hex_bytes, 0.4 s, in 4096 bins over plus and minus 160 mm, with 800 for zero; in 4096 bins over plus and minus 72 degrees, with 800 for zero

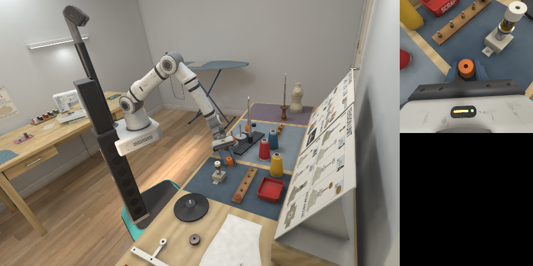R 52 672 882, 22 70 -68, -95 0 -31, 37. Base. Camera 1493, -7 48 87, 99 15 0

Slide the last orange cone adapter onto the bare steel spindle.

97F7A25878328027E2FFF800800800
